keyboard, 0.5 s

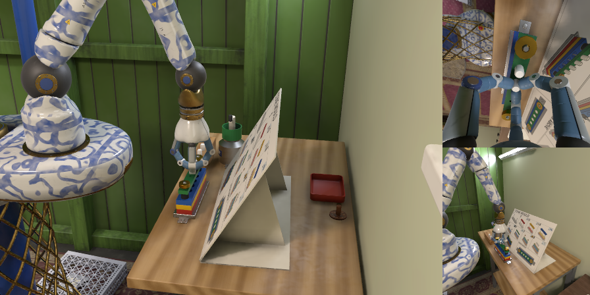R -74 586 1126, 0 100 0, 88 0 -47, 9, tips 0 -13 131, 11 6 132, -11 6 132. Base. Camera 669, 0 42 91, 100 0 0

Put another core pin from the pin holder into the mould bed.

> r1 z7 thumb 0 -7 2 index 8 5 3 middle -8 4 3
